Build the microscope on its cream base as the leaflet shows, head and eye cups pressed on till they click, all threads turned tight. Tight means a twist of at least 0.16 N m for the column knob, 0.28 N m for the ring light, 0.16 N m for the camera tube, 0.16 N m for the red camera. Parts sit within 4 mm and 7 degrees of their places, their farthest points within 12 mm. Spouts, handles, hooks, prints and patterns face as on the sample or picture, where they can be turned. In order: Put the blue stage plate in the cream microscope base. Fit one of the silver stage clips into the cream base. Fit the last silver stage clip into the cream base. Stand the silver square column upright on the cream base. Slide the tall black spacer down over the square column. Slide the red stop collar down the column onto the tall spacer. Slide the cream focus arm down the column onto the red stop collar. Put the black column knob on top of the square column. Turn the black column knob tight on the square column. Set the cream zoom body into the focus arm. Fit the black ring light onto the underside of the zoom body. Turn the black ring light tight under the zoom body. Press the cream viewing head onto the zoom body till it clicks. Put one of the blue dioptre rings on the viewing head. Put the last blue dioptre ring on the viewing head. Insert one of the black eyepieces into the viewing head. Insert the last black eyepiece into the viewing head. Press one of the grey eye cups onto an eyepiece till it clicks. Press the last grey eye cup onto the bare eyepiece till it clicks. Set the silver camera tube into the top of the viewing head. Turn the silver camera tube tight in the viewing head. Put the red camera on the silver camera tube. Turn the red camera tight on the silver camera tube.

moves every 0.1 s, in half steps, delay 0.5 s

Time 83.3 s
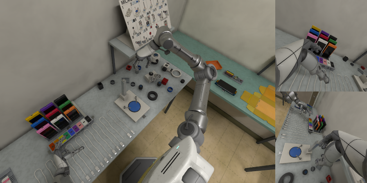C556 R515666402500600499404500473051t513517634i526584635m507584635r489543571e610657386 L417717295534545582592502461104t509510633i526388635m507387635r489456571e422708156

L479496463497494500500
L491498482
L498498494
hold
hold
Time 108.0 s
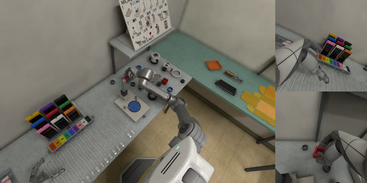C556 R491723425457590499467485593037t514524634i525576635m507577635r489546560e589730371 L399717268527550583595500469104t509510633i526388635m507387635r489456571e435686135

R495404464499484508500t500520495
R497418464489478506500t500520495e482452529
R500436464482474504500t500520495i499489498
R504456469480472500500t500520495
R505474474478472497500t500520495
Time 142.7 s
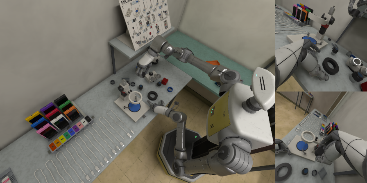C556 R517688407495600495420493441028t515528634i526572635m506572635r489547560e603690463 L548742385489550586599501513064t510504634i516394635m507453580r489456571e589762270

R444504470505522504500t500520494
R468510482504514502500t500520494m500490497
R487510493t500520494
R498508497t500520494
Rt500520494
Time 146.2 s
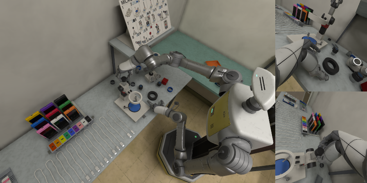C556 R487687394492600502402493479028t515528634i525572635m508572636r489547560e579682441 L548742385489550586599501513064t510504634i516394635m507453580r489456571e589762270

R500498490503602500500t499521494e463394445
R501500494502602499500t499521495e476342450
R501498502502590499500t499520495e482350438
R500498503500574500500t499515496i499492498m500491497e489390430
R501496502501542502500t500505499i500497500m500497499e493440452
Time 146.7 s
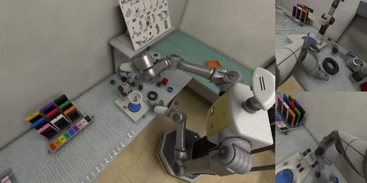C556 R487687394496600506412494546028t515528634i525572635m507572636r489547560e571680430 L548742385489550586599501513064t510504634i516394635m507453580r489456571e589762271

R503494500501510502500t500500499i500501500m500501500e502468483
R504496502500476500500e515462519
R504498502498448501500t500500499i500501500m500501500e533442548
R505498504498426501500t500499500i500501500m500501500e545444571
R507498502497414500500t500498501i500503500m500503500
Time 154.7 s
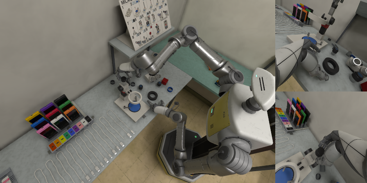C556 R487687394497600502404497527042t514522634i526580636m507580635r489545566e585633442 L548742385489550586599501512064t510504634i516394635m507453580r489456571e589763271

Rt500504499i500497499m500498499
Rt501513497i499493498m500494497r500500497
Rt502522494i499491497m500491496
Rt502522493i499490497m500490496r500500497
R502498499t502522493i499489497m500489496r500500497
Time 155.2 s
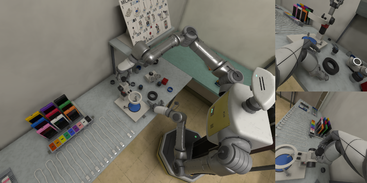C556 R487687394497600500409497458031t515527634i526574636m507574636r489543571e588638448 L548742385489550586599501513064t510504634i516394635m507453580r489456571e589763271

Rt502522494i498489497r500500497
Rt502521494r500500497
Rt502522494r500501497
Rt502522494r500501497
Rt502522494r500501497
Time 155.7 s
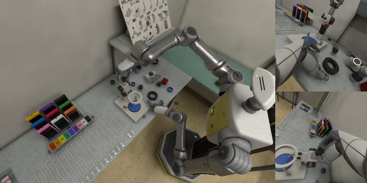C556 R487687394497600499410497456028t515528634i526572635m507573635r489543568e588638448 L548742385489550586599501513064t510504634i516394635m507453580r489456571e589763271

R503498498501514502500t502522494r500501497
R503498498501538502500t502522494
R503498498500562500500t502522494r500501499
R503498498500580500500t502521494r500502499
R502498499500590500500t502521494
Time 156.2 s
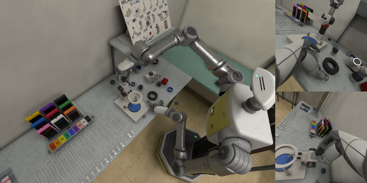C556 R487687394497600499410497456028t515528634i526571635m507573635r489544564e588638448 L548742385489550586599501513064t510504634i516394635m507453580r489456571e589763271

R500498497500592500500t502521494e464478444
R500498497501594502500t502522494
R503498498503594500500t502522494
R503498498502594499500t502522494e448488411
R503498498502594499500t502522494
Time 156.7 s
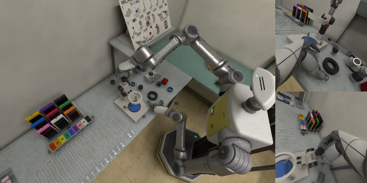C556 R487687394497600500400497497028t515529634i526572635m507573635r489546560e588634446 L548742385489550586599501513064t510504634i516394635m507453580r489456571e589763271

R503498498502586499500t502522494
R503498498502574499500t502522494
R503498498502552499500t501511498i499494499m500495499
R504496499502524499500t500500499i500500501m500499500
R504496499502492499500t500499500i500501500m500501500e502498499
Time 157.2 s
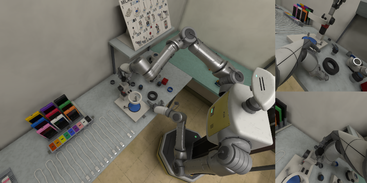C556 R486687394497600502433497574028t515528634i526571635m507573635r489547560e578629429 L548742385489550586599501513064t510504634i516394635m507453580r489456571e589763271

R506498501502462499500e516490531
R506500501500438500500t500499500i500501499m500501499
R504500502500420500500
R503500500499410498500t499496500i500505500m500505500r500500501e542504586
R503498500499406498500t499496500i499506500r500498505
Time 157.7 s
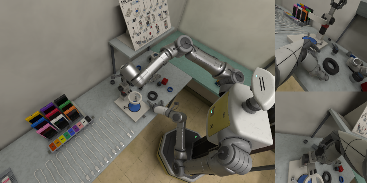C556 R486687394499600503483497598029t515528634i526572636m507574636r489547560e569631413 L548742385489550586599501513064t510504634i516394635m507453580r489456571e589762271

R503496500498406501500r500497507e546516581
R503498500498406501500i500502500r500497507
R503498500497406500500r500499505
R503498500497406500500r500499504e528524546
R501498502497414500500t501505500i500496500m500497500r500500503
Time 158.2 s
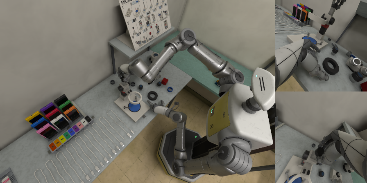C556 R487687394498600503431496572034t514525634i526575636m507576635r489547560e577629428 L548742385489550586599501512064t510504634i516394635m507453580r489456571e589763271

R500498500498428501500t501508500i500492500m500493500
R500498497498450501500t502511500i500490500m500490500
R500496497498476501500t501504500i500494500m500495500
Rt500503499i499497499m500499499
Rt501512497i499494498m500496498r500500498
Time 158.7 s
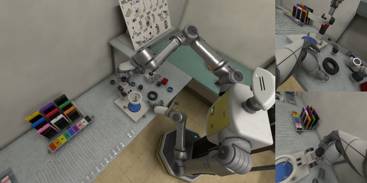C556 R487687394497600501400497501042t514522634i526580636m507580635r489544569e588634446 L548742385489550586599501512064t510504634i516394635m507453580r489456571e589763271

Rt502520494i498491497m500492497r500500497
R502498499500514500500t502523493i499489497m499490496r500500497
R502498499500538500500t502523493i498488497m499490496r500500497
R503498498500562500500t502522494r500500497
R503498498500580500500t502521494i498488497r500500497e488470471
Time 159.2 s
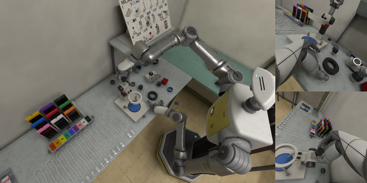C556 R487687394497600499410497456031t515527635i526573636m507574635r489544571e589638448 L548742385489550586599501513064t510504634i516394635m507453580r489456571e589763271

R503498498500590500500t502521494r500501497
R502498496501594502500t502522494m500490497r500501497
R500498497501594502500t502522494r500501497
R500498497501594502500t501522494r500501497e452482418
R503498498502594499500t501522494
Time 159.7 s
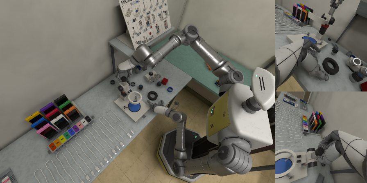C556 R487687394497600500401497488028t515529634i526573636m506573635r489544566e589635447 L548742385489550586599501513064t510504634i516394635m507453580r489456571e589763271

R503498498502594499500t501522494r500501498
R503498498502586499500t501522494r500501499
R503498498502574499500t501522494e459512415
R503496498502550499500t500511497i499494498m500495498
R504496499502524499500t500500499i500499500m500499500r500499501
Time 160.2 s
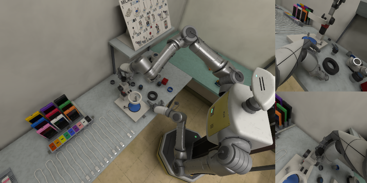C556 R486687394497600501421497561028t515528634i526572636m506573635r489545562e580629433 L548742385489550586599501513064t510504634i516394635m507453580r489456571e589763271

R504496499502492499500t500499500i500501500m500501500
R504496499500462500500
R506498501500438500500t500500501i500501500m500501500
R504500502500420500500t500499500i500501500m500501500e537494577
R503500500500410500500t499495500i500505500m500505500
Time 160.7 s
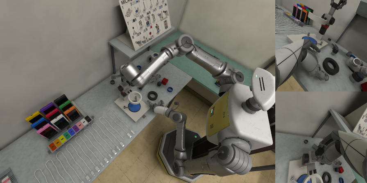C556 R486687394499600503480497598029t515528634i526573636m507573635r489546560e570630413 L548742385489550586599501513064t510504634i516394635m507453580r489456571e589763271

R503500500499406498500t499495500i500506500m500506500r500499505
R503500500499406498500t499496500i500504500m500504500r500498507e546516581
R503498500497408500500t500499500r500498507
R503498500497408500500r500499505
R503498500498406501500r500500503
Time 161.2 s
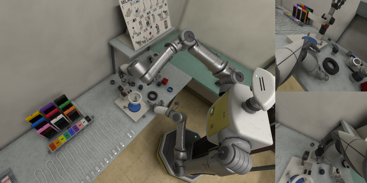C556 R487687394498600504437496578034t514525635i526575636m507575636r489545561e575628424 L548742385489550586599501512064t510504634i516394635m507453580r489456571e589763271

R501498502498412501500t501506500i500494500m500496500r500500502e517524532
R501498502497426500500t501509500i500491500m500493500
R500496497497450500500t502511500m500490500r500500501
R500496497498476501500t501505500m500494500
Rt500504499i499496499m500498499
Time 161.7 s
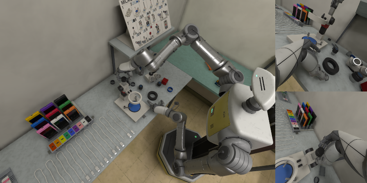C556 R487687394498600502401498511043t514521634i526580636m507580636r489543569e586632443 L548742385489550586599501512064t510504634i516394635m507453580r489456571e589763271

Rt501513497i499492498m500496498r500501498
Rt502521494i498489497m500492496r500500497
R502498499500514500500t502523493i498488497m500490496r500500497
R503498498500538500500t502524492i498487496m500489496r500500497
R503498498500564500500t502523493r500500497
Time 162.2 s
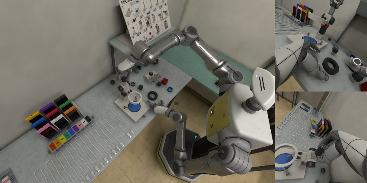C556 R487687394497600500410497456030t515527635i526573636m506573636r489543571e589637448 L548742385489550586599501513064t510504634i516394635m507453580r489456571e589763271

R503498498500580500500t502522493r500500497
R502498496501590502500t502522493r500501497e476470456
R502498496501594502500t502523493r500501497
R500498497501594502500t502523493r500501497
R500498497500592500500t502523493r500501497
R502498499502594499500t502523493e450490410
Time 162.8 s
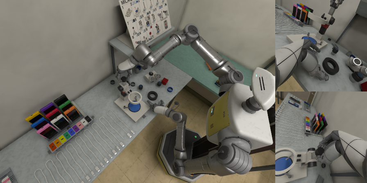C556 R487687394497600500402497481027t515529634i526572636m507573635r489544567e589634447 L548742385489550586599501513064t510504634i516394635m507453580r489456571e589763271

R503498498502594499500t502523493r500501498
R503498498503586500500t502523493r500501499
R503498498502574499500t502523493
R504496499502552499500t501512497i499494498m500495498e471512437
R504496499502524499500t500499500i500499500m500499500r500499501
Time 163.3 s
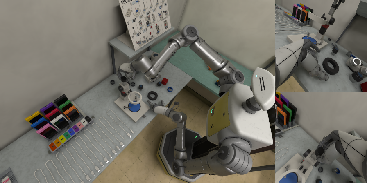C556 R487687394497600501421497561027t515529634i526572636m507573635r489545562e580628433 L548742385489550586599501513064t510504634i516394635m507453580r489456571e589763271

R504496499502492499500i500501500m500501500
R504496499502462499500
R506498501500438500500t500500499i500501500m500501500
R504500502500420500500t500499500i500501500m500501500e539492579
R503500500500410500500t499495500i500505500m500505500
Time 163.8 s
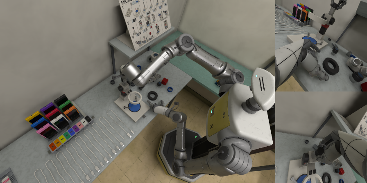C556 R486687394499600503477497597027t515529634i526572636m507573635r489546560e570629413 L548742385489550586599501513064t510504634i516394635m507453580r489456571e589763271

R503498500499406498500t499494500i499506500m500507500r500499505
R503498500497406500500t499496500m500504500r500499506e544518582
R503500500497406500500r500499506
R503500500498406501500r500499505
R501498502498406501500r500499504e527528548
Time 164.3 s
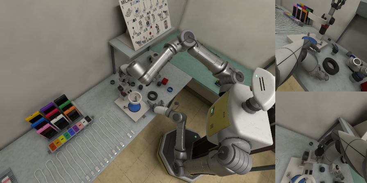C556 R487687394498600504444496583032t515526634i527574636m507575636r489545561e576627423 L548742385489550586599501512064t510504634i516394635m507453580r489456571e589763271

R501498502497414500500t501505500i500494500m500496500r500500503
R500496500497428500500t501509500i500491500m500492500
R502496499498450501500t502511500m500490500
R502498499498476501500t501505500i500493500m500494500
Rt500503499i499495499m500498499
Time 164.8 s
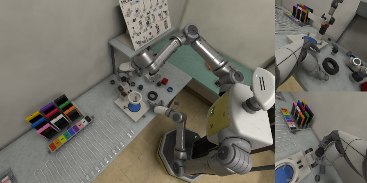C556 R487687394497600502402497519043t514521634i526580636m507580636r489544567e587631443 L548742385489550586599501512064t510504634i516394635m507453580r489456571e589762270

Rt501512497i499492498m500494497r500500498
Rt502520494i498489496m500491496r500500497
R503498498t502523493i498488496m500490496r500500497
R503498498500504500500t502523493i498487496m500489496r500500497
R503496498500526500500t502522493r500500497
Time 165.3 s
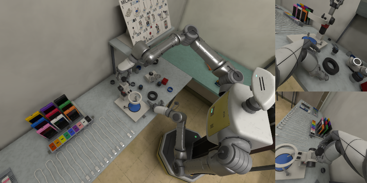C556 R487687394497600499410497456030t515527635i526573636m507574637r489544571e589636448 L548742385489550586599501513064t510504634i516394635m507453580r489456571e589763271

R503496498500550500500t502522493r500500497e499472486
R503498498500572500500t502522493r500501497
R502498496501586502500t502522494r500501497
R502498496501592502500t502522494r500501497
R500498497500594500500t502522494r500501497e460478435
